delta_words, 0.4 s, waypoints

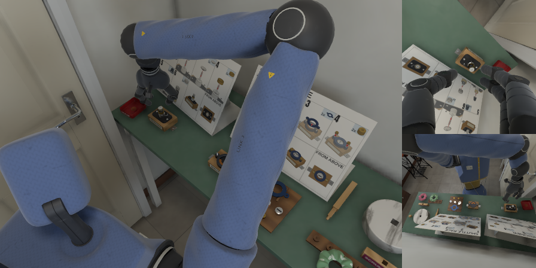R -206 763 832, -5 96 26, -98 -9 16, 50, tips 0 -37 177, 15 35 178, -15 35 179. Base. Camera 930, -5 76 65, 100 6 0

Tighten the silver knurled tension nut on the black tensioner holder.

R right 8 up 27 near 32 tipaway 13 ccw 31 tipright 9 open 1t500500500i500500500m500500500 B500500500
